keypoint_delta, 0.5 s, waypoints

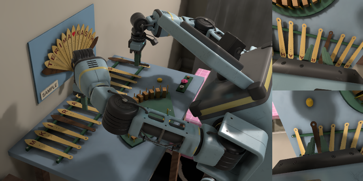R 30 813 1425, 0 100 1, -31 1 -95, 18. L -168 807 1067, 1 100 1, -42 1 -91, 30. Base. Camera 1700, 2 57 82, 100 -3 0

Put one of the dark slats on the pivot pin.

R535495308483501494519500503 L500500500 B500500500
